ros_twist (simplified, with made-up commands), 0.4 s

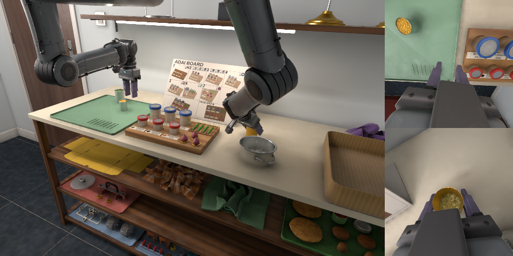R 541 -299 837, 65 -29 -71, -41 -91 0, 59. L 410 270 941, 0 0 -100, -13 -99 0, 36. Base. Camera -441 -446 1289, 82 38 -43, 43 -90 3

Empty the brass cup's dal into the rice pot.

right_twist: {linear: {x: -0.027, y: -0.009, z: 0.106}, angular: {x: 0.00, y: 0.00, z: 0.07}}
right_gripper: {position: 0.049}
left_twist: {linear: {x: 0.000, y: 0.000, z: 0.000}, angular: {x: 0.00, y: 0.00, z: 0.00}}
left_gripper: {position: 0.036}
cmd_vel: {linear: {x: 0.000, y: 0.000}, angular: {z: 0.000}}
